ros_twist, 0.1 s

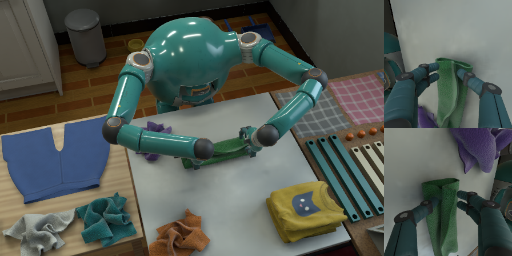R 433 -113 830, -51 0 -86, -86 0 51, 35, tips 0 -27 146, 12 25 147, -12 25 147. L 439 109 829, -51 0 -86, 86 -1 -51, 34, tips 0 27 146, 12 -24 146, -12 -25 147. Base. Camera 1166 -357 1993, -58 19 -79, 29 96 2

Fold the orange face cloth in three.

right_twist: {linear: {x: 0.008, y: -0.001, z: 0.016}, angular: {x: 0.02, y: -0.28, z: -0.01}}
right_gripper: {position: 0.045}
right_thumb: {thumb_x: 0.000, thumb_y: 0.000, thumb_z: 0.000}
right_index: {index_x: 0.000, index_y: 0.000, index_z: 0.000}
right_middle: {middle_x: 0.000, middle_y: 0.000, middle_z: 0.000}
left_twist: {linear: {x: 0.008, y: -0.003, z: 0.015}, angular: {x: 0.01, y: -0.28, z: 0.00}}
left_gripper: {position: 0.045}
left_thumb: {thumb_x: 0.000, thumb_y: 0.000, thumb_z: 0.000}
left_index: {index_x: 0.000, index_y: 0.000, index_z: 0.000}
left_middle: {middle_x: 0.000, middle_y: 0.000, middle_z: 0.000}
cmd_vel: {linear: {x: 0.000, y: 0.000}, angular: {z: 0.00}}
